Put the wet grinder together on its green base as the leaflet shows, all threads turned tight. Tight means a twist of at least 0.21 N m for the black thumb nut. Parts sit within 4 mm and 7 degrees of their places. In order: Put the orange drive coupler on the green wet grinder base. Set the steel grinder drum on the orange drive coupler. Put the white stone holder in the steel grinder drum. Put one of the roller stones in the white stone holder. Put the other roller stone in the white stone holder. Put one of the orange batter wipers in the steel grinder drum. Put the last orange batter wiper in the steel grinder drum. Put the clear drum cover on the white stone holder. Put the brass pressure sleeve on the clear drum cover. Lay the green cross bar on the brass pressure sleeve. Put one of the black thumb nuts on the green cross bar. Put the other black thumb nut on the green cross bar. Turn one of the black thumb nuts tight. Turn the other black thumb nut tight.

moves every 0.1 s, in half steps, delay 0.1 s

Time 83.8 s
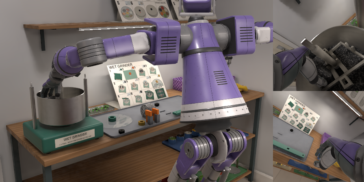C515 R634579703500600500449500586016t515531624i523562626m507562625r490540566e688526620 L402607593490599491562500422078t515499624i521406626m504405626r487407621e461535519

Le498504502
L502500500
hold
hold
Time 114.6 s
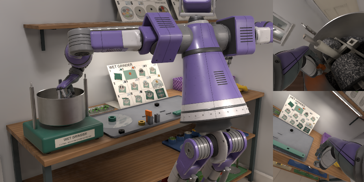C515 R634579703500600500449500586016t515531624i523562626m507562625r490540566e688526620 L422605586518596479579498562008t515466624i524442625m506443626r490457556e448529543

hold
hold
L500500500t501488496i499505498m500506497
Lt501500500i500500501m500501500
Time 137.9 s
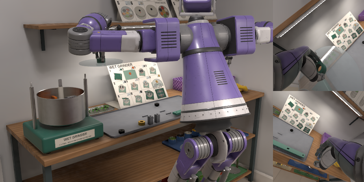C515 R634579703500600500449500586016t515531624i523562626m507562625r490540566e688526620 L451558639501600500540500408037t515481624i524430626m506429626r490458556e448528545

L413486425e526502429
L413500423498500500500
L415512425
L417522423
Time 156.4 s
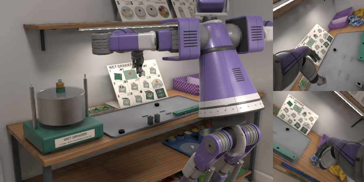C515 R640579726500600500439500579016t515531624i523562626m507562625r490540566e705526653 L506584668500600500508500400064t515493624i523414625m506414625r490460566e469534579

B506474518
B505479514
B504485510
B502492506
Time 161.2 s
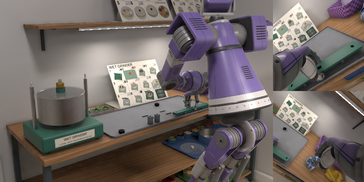C515 R641579736500600500435500576016t515531624i523562626m507562625r490540566e709526665 L586646701500600500563500422033t515478624i523431626m506429625r490460566e541586637

Lt500496500i500499500m500504500
Lt500501500m500504501
Lt500499499i500502499m500499500
Lt501491498i500507499m500503499r500500499
Lt501482496i499510498m500506497r500500497
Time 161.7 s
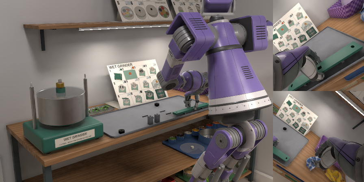C515 R641579736500600500435500576016t515531624i523562626m507562625r490540566e709526665 L586645701500600500563500422031t515478624i524432625m506431625r490460566e541586637

L500498500t502478495i499511498m500509497
L500486500r500500497
L498470500i499511497m499509497r500500497
L486454498i498512497
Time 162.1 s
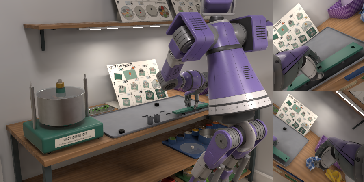C515 R641579736500600500435500576016t515531624i523562626m507562625r490540566e709526665 L585642701500600500563500422029t515476624i524432626m506432625r490459562e540586638

L467442494r500500497
L442430489e435478497
L424422485r500499497e418472491
L415422480e414470484
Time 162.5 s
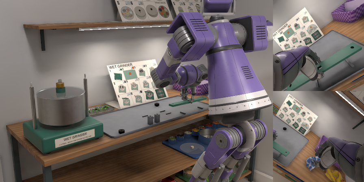C515 R641579736500600500435500576016t515531624i523562626m507562625r490540566e709526665 L575629699500600500563501422029t515476624i523432626m506432625r490459559e528582637

L411424476e415468476
L410428474r500499498e418468471
L408428472e419466465
L408430468e421464459
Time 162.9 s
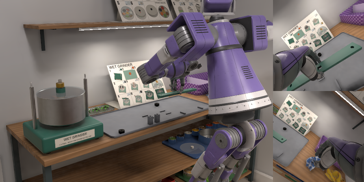C515 R641579736500600500435500576016t515531624i523562626m507562625r490540566e709526665 L555613693500600500563500422028t515476624i523432626m506432625r490458556e511576631

L408432468e424460454
L406434467e425458446
L405436463e431458440
L405436461e432456433
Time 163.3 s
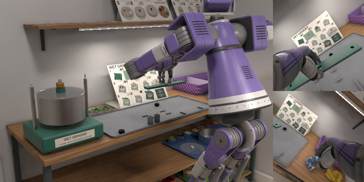C515 R641579736500600500435500576016t515531624i523562626m507562625r490540566e709526665 L538601686500600500563500422028t515476624i523432626m506432625r490458556e496568620

L407440458e437454427
L404440457e442452420
L404442457e450450413
L404446453e457450406
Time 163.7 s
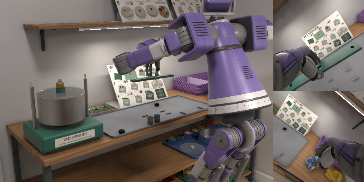C515 R641579736500600500435500576016t515531624i523562626m507562625r490540566e709526665 L516587676500600500563500422028t515476624i523432626m506432625r490458556e484558604

L406448452e465448403
L403450449
L403450447
L405454445
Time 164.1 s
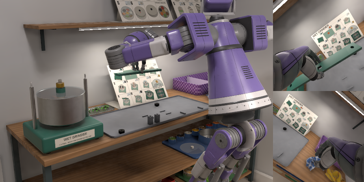C515 R641579736500600500435500576016t515531624i523562626m507562625r490540566e709526665 L499579667500600500563500422028t515476624i523432626m506432625r490458556e478548583

L403456443
L403458443
L402460439
L406464436
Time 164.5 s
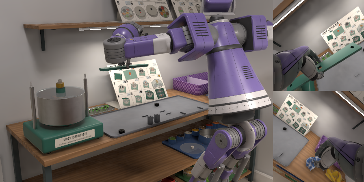C515 R641579736500600500435500576016t515531624i523562626m507562625r490540566e709526665 L480570655500600500563500422028t515476624i523432626m506432625r490458556e480537563

L406466434
L406468436t501481495r500499500
L404470433
L408476432
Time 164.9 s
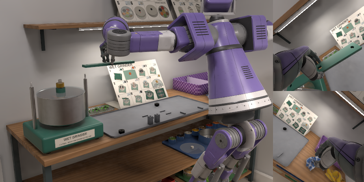C515 R641579736500600500435500576016t515531624i523562626m507562625r490540566e709526665 L460564642500600500563500422029t515476624i523432626m506432625r490457556e485528549

L409478430
L407480426e520480467
L409484426e515490476
L407488424
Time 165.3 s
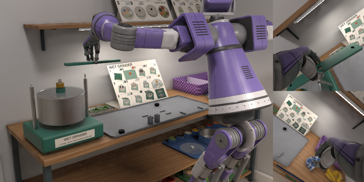C515 R641579736500600500435500576016t515531624i523562626m507562625r490540566e709526665 L442560627500600500563500422028t515476624i523433626m506432625r490457556e489524542

L406492422
L408498422
L411498424
L417504429
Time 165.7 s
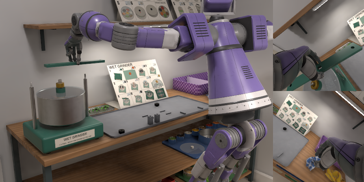C515 R641579736500600500435500576016t515531624i523562626m507562625r490540566e709526665 L421559609500600500563500422028t515476624i523433626m506432625r490457556e490524541

L424508434
L444508450
L464504470
L484502488
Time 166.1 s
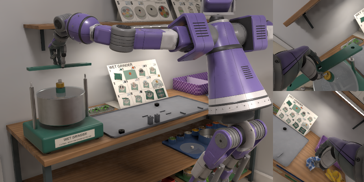C515 R641579736500600500435500576016t515531624i523562626m507562625r490540566e709526665 L410561600500600500563500422028t514476624i523433626m506432625r490457556e487526545

hold
hold
hold
hold
hold
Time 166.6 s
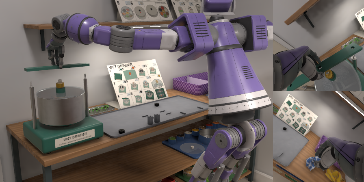C515 R641579736500600500435500576016t515531624i523562626m507562625r490540566e709526665 L410561600500600500563500422028t514476624i523433626m506432625r490457556e487526546

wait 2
L500514500502500498500
L502532500502498498500
L502548498502498498500
L502550498504498498500
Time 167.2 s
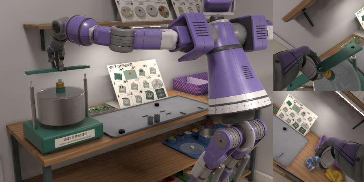C515 R641579736500600500435500576016t515531624i523562626m507562625r490540566e709526665 L410566600501600501563500423028t514476624i523433626m506432625r490457556e488526545

L500544498
L500530500
L500522500
L500518500
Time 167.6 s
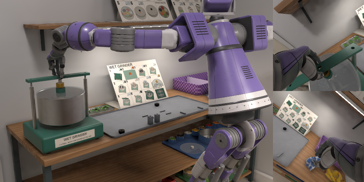C515 R641579736500600500435500576016t515531624i523562626m507562625r490540566e709526665 L410574600502600502564501423028t514476624i523433626m506432625r490457556e488526544

L500510500
hold
hold
hold
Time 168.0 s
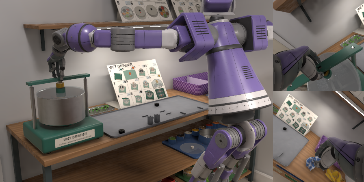C515 R641579736500600500435500576016t515531624i523562626m507562625r490540566e709526665 L410575600502600502564501423028t514476624i523433626m506432625r490457556e488526544

L500506500
L500514500
L500518500
L500514500
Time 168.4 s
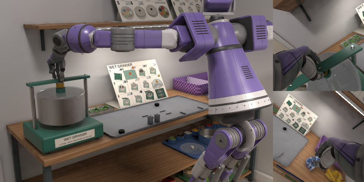C515 R641579736500600500435500576016t515531624i523562626m507562625r490540566e709526665 L410578600502600502564501423028t514476624i523433626m506432625r490457556e488526544

L502510500
hold
Lt502481495i499513496
L500502500
Rt500497500i500503500m499503500 Lt502486497i499510497m500506498
Rt500492500i500509500m499509500 Lt500495499i499503499m500502499
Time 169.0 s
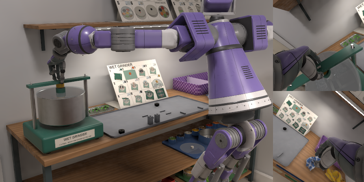C515 R641579736500600500435500576017t515531624i523562626m507563625r490540566e709526665 L410579600502600502564501423029t514476624i523433626m506432625r490457556e488526544

R500498500t500486500i500514500m500514500 Lt500501500i500499500m500499500
Rt500483500i500517500m500517500 Lt500501500i500498500m500499500
Rt500485500i500515500m500515500 Lt500502500i500498500m500498500
Rt500490500 Lt500502500i500498500m500498500
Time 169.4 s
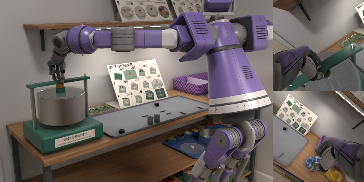C515 R641579736500600500435500576047t515516624i523578626m506578625r490540566e709526665 L410579600502600502564501423032t514478624i523431626m506430625r490457556e488527544

Lt500505500i500493500m500494500r500501501
Lt501510500i500489500m500489500r500501505
Lt501512500i500487500m500487500r500503507
Lr500502507
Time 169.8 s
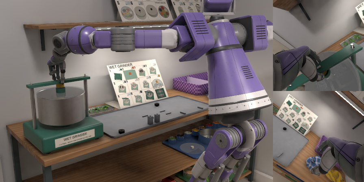C515 R641579736500600500435500576061t515509624i523585626m506585625r490540566e709526665 L410579600502600502564501423047t515485624i523422626m506422625r490458559e488527544

Lr500501505
Lr500500503
hold
R500498500 L500498500
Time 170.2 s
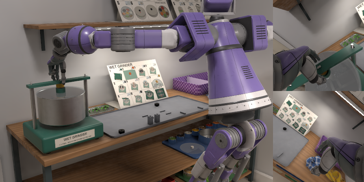C515 R641579736500600500435500576061t515509624i523585626m506585625r490540566e709526665 L410579600502600502564501423061t515492624i523416626m506415625r490460565e488527544

R498500500 L500496500
R486506500 L500484500
R470516497500498500500 L502472500
R443528494500492500500 L510458499500498500500
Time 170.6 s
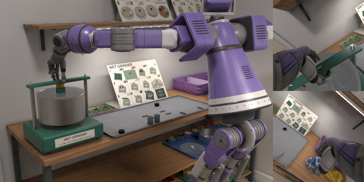C515 R638580736500600500435500576061t515509624i523585626m506585625r490540566e708526667 L411576600502600502564501423061t515492624i523416626m506415625r490460566e488526544

R420538491500488500500 L524452495500492500500
R406544491500484500500 L555456488500482500500
R400546489500482500500 L585468484500474500500e559448433
R398548490500480500500 L607490486498466500500e573438431
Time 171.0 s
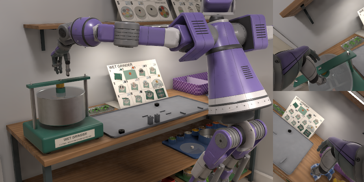C515 R620589734501600500427501568061t515509624i523585626m506585625r490540566e701530679 L420567598501600502572501431061t515492624i523416626m506415625r490460566e495518535

R398548490500478500500 L614512493500462498500
R398546492500478502500 L609534504500462498500
R398546492502480502500 L600550513500462498500
R398546490502480500500e428530561 L587564522500460498500e508490497
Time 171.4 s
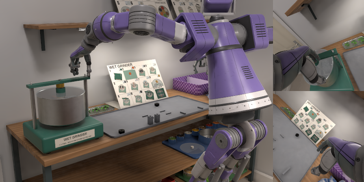C515 R597600732500600500417500555061t515509624i523585626m506585625r490540566e689537694 L445574598500600501589500455061t515492624i523416626m506415625r490460566e507507527

R398546490500478500500 L578574527500458498500e483518508
R398546490500478500500 L564582533502460498500e462538518
R398548490500478500500 L556586534500460500500
R398546490502478500500 L552588532500460500500
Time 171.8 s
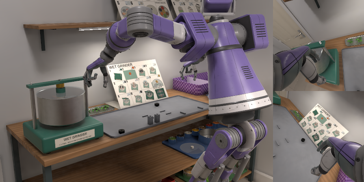C515 R576609730501600500409501541061t515509624i523585626m506585625r490540566e672543704 L458591605500600501598500482061t515492624i523416626m506415625r490460566e501513530

R400546491502478502500 L550590529500460500500
R398546490500478502500 L549592527500458500500
R398548490500478502500 L551592524498458500500
R398546490500478500500 L553592520498460500500
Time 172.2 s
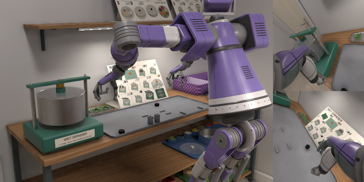C515 R558618728501600500404501528061t515509624i523585626m506585625r490540566e652551710 L467607609500600501600500507061t515492624i523415626m506415625r490460566e489527542

R398546490500478500500e396526506 L556590514498460500500
R404544491500480502500e399524500 L555584510500462498500
R416538492502482502500 L553574506500466498500
R441528495502488502500 L538554502500474500500
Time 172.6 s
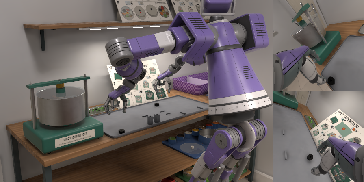C515 R537627726501600500401501513061t515509624i523585626m506585625r490540566e632556710 L479626612500600500593500536061t515492624i523416626m506415625r490460566e483543555

R461518496500492500500 L528536501498484500500
R482508500500496500500 L512516501498492500500
L506504499
hold
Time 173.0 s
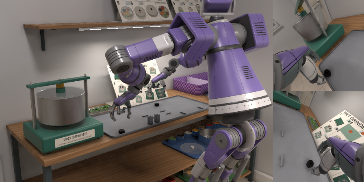C515 R533629726501600500401501510061t515509624i523585626m506585625r490540566e626558708 L481629612500600500591500541061t515492624i523416626m506415625r490460566e483548559

hold
R500512500t500504500i500498500m500497500 L498512500t500497500i500502500m500503500
R500526502t500506500i500496500m500495500 L498526500t500494500i500504500m500505500
R498548502t500506500i500496500 L500548500
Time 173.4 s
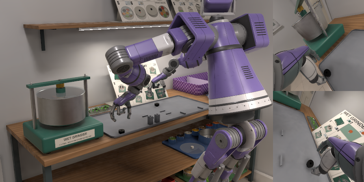C515 R533632726501600500401501510055t515513624i523582626m506582625r490540566e625559708 L481632612500600500591500541055t515488624i523418626m506419625r490460566e483549559

R498560502t500505500i500495500m500495500 L500562500t500495500i500504500m500505500
R500562502t500504500i500495500m500495500 L500562500t500496500i500505500m500505500
R500552502t500504500i500495500m500495500 L500552500502500500500t500496500m500505500
R500540500t500504500i500495500m500495500 L500540498t500496500i500505500m500505500
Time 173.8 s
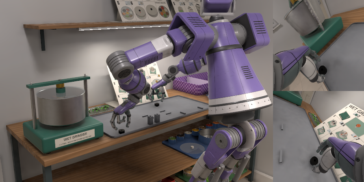C515 R533643726501600500401501510045t515517624i523577626m506577625r490540566e622566704 L481643612500600500591500541046t515484624i523423626m506424625r490460566e484556562

R498528500t500504500i500495500m500496500 L500528500t500496500i500505500m500505500e499508510
R500514500t500504500i500495500m500496500 L500514500t500496500i500506500m500505500
Rt500504500i500494500m500496500 Lt500496500i500506500m500504500
Rt500504500i500494500m500496500 Lt500496500i500506500m500504500
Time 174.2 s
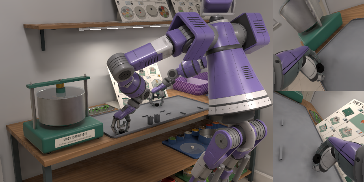C515 R533647726500600500401500510034t515522624i523570626m506571625r490540566e620568703 L481647612500600500591500541034t515479624i523430626m506430625r490460566e484557564

R500500500t500504500i500494500m500496500 Lt500496500i500506500m500504500
Rt500504500i500494500m500496500 Lt500496500i500506500m500504500
Rt500505500i500497500m500496500 Lt500496500i500506500m501504500
Rt500499500i500500499m500496501 Lt499500500i500501499m501504500
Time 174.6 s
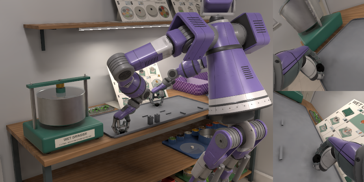C515 R533647726500600500401500510028t515524625i524566626m506567625r490540566e620568703 L481647612500600500591500541027t515477625i524435626m506434625r490460566e484557564

Rm500495500 Lm500505500
R500498500t500507498i500494499m500498499 L500498500t500494499i500505499m500501500
R500488500t501517496i499491498m500496497r500500497 L500486500t501485497i499509499m499503499r500500498
R502472500i499492499m500498498e512478513 L498468502t502484497m500503498r500500497
